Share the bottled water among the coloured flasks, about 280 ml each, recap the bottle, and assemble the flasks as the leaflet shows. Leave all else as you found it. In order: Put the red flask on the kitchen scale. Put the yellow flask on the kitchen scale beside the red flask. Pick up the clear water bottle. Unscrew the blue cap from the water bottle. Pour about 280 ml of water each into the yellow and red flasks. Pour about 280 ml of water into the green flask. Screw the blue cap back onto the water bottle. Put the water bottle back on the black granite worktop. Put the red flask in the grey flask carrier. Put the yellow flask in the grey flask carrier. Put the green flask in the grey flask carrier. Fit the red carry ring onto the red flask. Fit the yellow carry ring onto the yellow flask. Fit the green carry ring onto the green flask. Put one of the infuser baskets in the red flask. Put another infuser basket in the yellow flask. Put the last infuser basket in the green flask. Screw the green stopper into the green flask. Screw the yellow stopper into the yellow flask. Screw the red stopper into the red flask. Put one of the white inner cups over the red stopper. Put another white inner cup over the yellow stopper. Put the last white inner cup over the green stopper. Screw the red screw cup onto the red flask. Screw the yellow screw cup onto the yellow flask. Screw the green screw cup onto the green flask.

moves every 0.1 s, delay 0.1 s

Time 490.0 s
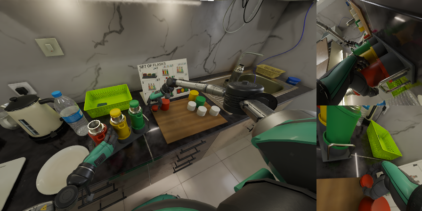C542 R495625385501600500401501516036t515521624i524573625m505573625r490540563l479540557e569553322 L437613316450517585414499450075t515498624i522408625m503408625r488408622l472407608e381563217 E477540

R466468483500482500500t502526493i498485497m500487496l500500498
R465470482500481500500t502520495i498489498m501490497r500500497l500500498
R465471483500481500500t501515497i499492498m501493498l500501498
R466472482499481500500t501511498i499494499m501495499r500501497l500501498
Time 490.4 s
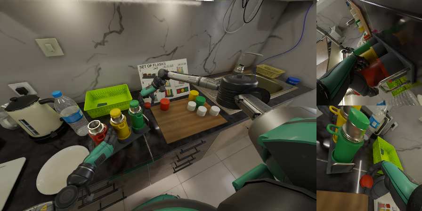C542 R481612378501600501401501489037t515520624i524573626m506573625r490540560l479540554e559549324 L437613316450517585414499450075t515498624i522408625m503408625r488408622l472407608e381563217 E477540

R467471482499480500500t501508499i499495499m500496499l500501498
R467472481500480500500i499496499l500501498e466487502
R468471479500481500500t501512498i499494499m500495499r499501499e466485501
R471472477500481500500t501516497i499492499m500493499r499501499
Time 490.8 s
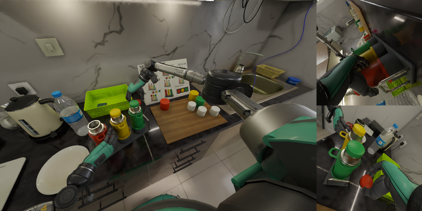C542 R466600370501600500408501461039t515519625i524573625m506573625r491541557l478541552e545544325 L437613316450517585414499450075t515498624i522408625m503408625r488408622l472407608e381563217 E477540

R473472476500481500500t501519496i499491498m500492498
R475472474500481500500t501519496i499490498m500491497r500501499
R477471472500481500500t501517496i499491498m500492497
R479472471500481500500t502516497i499492499m500493498r500501499
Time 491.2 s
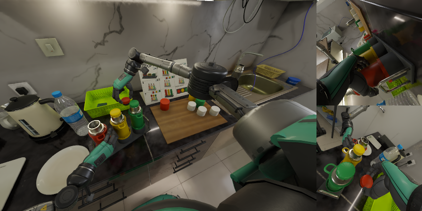C542 R455588359500600501423501436038t515520624i524572625m506572625r490542556l478541551e533540323 L437613316450517585414499450075t515498624i522408625m503408625r488408622l472407608e381563217 E477540

R481472469500481500500
R482472467499481500500t501515497
R484471465499481500500i499492498e479484492
R486472464500481499500t501514497i499493498m500494498
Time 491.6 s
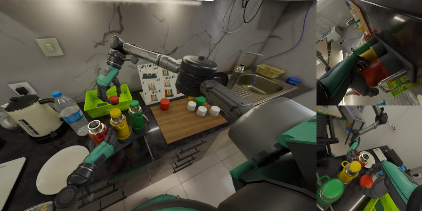C542 R447576346500600500444500417038t515520624i524572626m506573625r490543556l478541551e523534320 L437613316450517585414499450075t515498624i522408625m503408625r488408622l472407608e381563217 E477540

R486474464500481500500t501513498
R486477464500481500500
R486483464500481500500t501517497i499492499m500493498
R487491465499481500500t501519496i499491498m500492498e480488487
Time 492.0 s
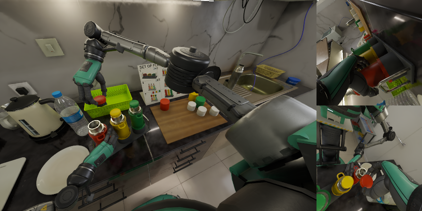C542 R441565330500600501470501405038t515519624i524572625m506572625r490543556l478541551e515529316 L437613316450517585414499450075t515498624i522408625m503408625r488408622l472407608e381563217 E477540

R489512470499484499500
R492529478500488500500t501518496
R496534488500493500500t502517497
R499526497
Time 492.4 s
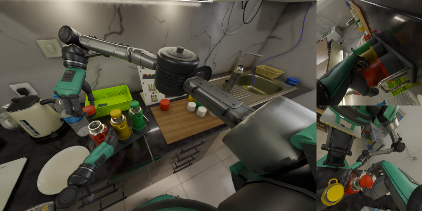C542 R436573319500600501491501400038t515520624i524572625m506573625r490543556l478541551e510532314 L437614316450517585414499450075t515498624i522408625m503408625r488408622l472407608e381563218 E477540

R500514500
R500504500t501516497i498492499m500493498
Rt501515497i498493499
Rm500494498
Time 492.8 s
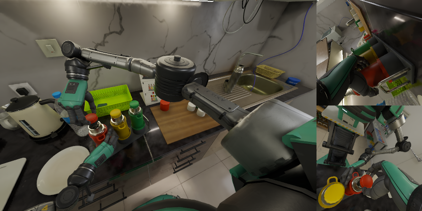C542 R436578319500600501492501400038t516520625i524572625m506572625r490543556l478541551e510534313 L437614316450517585414499450075t515498624i522408625m503408625r488408622l472407608e381563217 E477540

Rt501514497
hold
hold
Rt501515497
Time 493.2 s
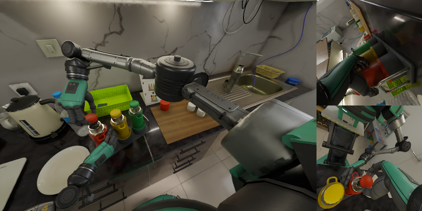C542 R436578319500600501491501400038t516520624i523573625m506573625r490543556l478541551e510534314 L437614316450517585414499450075t515498624i522408625m503408625r488408622l472407608e381563218 E477540

Rt501517496i499491498m500493498
Rt501518496m500492498
hold
hold
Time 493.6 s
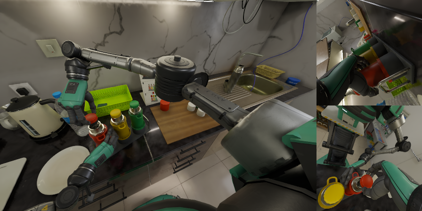C542 R436578319500600501491501400038t515520624i524573625m506573625r490543556l478541551e510534314 L437614316450517585414499450075t515498624i522408625m503408625r488408622l472407608e381563218 E477540

hold
hold
hold
hold
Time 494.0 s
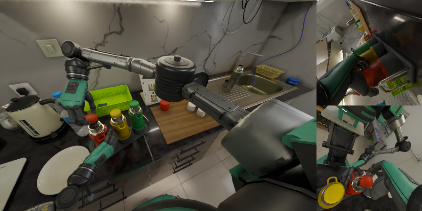C542 R436578319500600501491501400038t515520624i524573625m506573625r490543556l478541551e510534314 L437614316450517585414499450075t515498624i522408625m503408625r488408622l472407608e381563218 E477540

hold
hold
hold
hold
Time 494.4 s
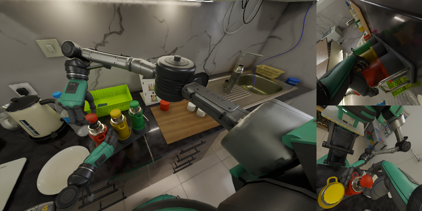C542 R436578319500600501491501400038t515520624i524573625m506573625r490543556l478541551e510534314 L437614316450517585414499450075t515498624i522408625m503408625r488408622l472407608e381563218 E477540

hold
R501505499499500501500 Lt500495500i499505500m501505500r500505500l500505501
R502509498 L500500501t500489500i499511500m501511500r500510500l500510502
R502511499 Lt500494500i500503500m500501500r500506500l500504501
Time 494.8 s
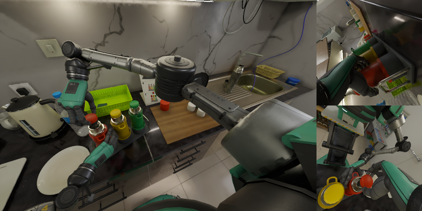C542 R436579318500600500491500400038t515520624i524573625m506573625r490543556l478541551e512536314 L437614316450517585414499450071t515496624i521410625m504410625r488410622l472410609e381563218 E477540

R500509500 Lt501481499i500509500m500504500r500505500l500503500
R500509500 Lt502465494i500516499m500507499r500504500
R500508499500504500500e506501504 Lt503455489i499523497m500512498r500506500
R500505500500521500500e527500514 Lr500507499
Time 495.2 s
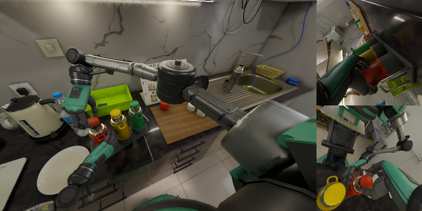C542 R436584318500600500491500400038t515520624i524572625m506573625r490543556l478541551e513537315 L437614316450517585414499450061t515490624i521415626m504414625r488414622l473414609e381563218 E477540

R501502501500540500500e546500523 Lt504455488i499526496m500515498l500504501
R501501501499550500500 Lt503457488i500525496m501514497
R501501500499552500500e552493517 Lt503461491i500523497m501513498
R501501500500552500500 Lt502467493i500518498m500510498r500506500l500501500
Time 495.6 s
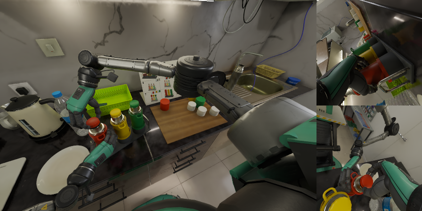C542 R436584318500600500438500421037t515520624i524572625m506572625r490543556l478541551e532535323 L436613316450517585414499450060t515491625i521415625m504415625r487415621l472415609e380563217 E477540

R501502500500551501500t502519496i499490498e538475506 Lt501473496i500514499m500507499r500505500
R500501499499546501500e525463499 Lt501479497i500511499m500506499r500503500e500498502
R501501499499542501500 Lt501482498i500509499m500505499
R500501500500540500500 Lt501484499i500508500m500504500
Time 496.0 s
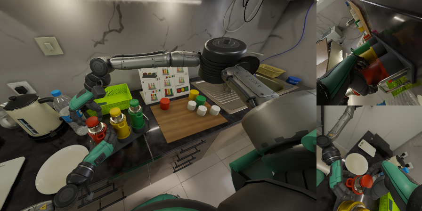C542 R436583318500600500402500480037t515520624i524572625m506573625r490543556l478541551e543521323 L437613316450517585414499450061t515492624i521415625m504415625r487415621l472415609e380562218 E477540

R500502500500539500500e494455485 Lt500481498i499510499m500505499
R501502499500538500500e490470488 Lt501471496i499514499m500507499r500504500
R501502499500542499500e486488493 Lt502460491i500520497m500511498r501506500l500502500
R500501500500548499500 Lt503458490i500521497
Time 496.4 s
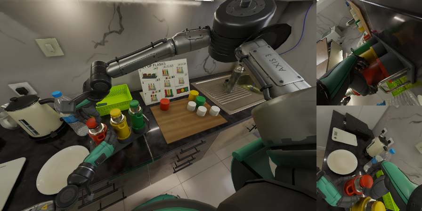C542 R437584318499600499407500536037t515520624i524572625m506573625r490543556l478541551e540509319 L437613316450517585414499450061t515491624i521415625m504415625r487415621l472415609e381562218 E477540

R500502501500551500500 Li500522497m500512498
R500502500500552500500 Lt502460491i499521498l500503500
R500501499500552499500t502518496i498491498e457495482 Lt502463492i499519498m500511499
R500501500500551499500 Lt501468494i499517499m500509499r500505500
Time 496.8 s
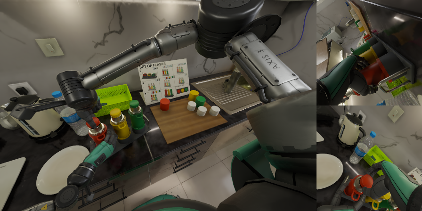C542 R436584318498600499456500590037t516520624i524572625m506573625r490543556l478541551e525506314 L437613316450517585414499450060t515491624i521416625m504415625r488415622l473416609e381562218 E477540

R499501500500551499500e461524491 Lt501473496i500514499m500508499r500504500
R499501500500551499500e464548499 Lt500477497i500512499m500507499
R501501500500537499500t501520496i499490498m500491498e475541500 Lt500479497i500511499m501506499r500503500
R501501500500517499500
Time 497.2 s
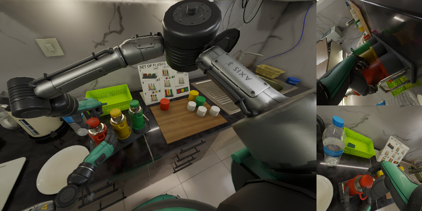C542 R436584318498600500527501596037t516520624i523572625m506572625r490543556l478541551e511519311 L437613316450517585414499450061t515492624i521415625m504415625r488415622l472416609e381562218 E477540

R501501499 Lt501476497i500512499
Rt501519496m500492498 Lt501471496i500515499m500508499r500504500l500503501
Lt501466494i500517498m500509498
Rt501517497i499491499m500493498 Lm500509499
